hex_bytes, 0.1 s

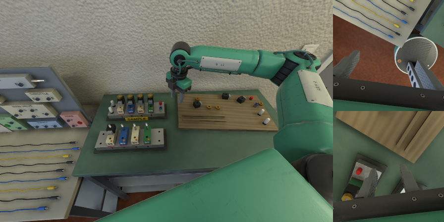R 51 421 453, 1 100 0, 64 0 -77, 44. L -533 272 77, 0 100 0, 94 0 34, 110. Base. Head -20 49. Camera 562, 0 75 66, 100 0 0

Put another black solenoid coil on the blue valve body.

95982C8337FF7F78FE98F800800800800800800000800800800800800
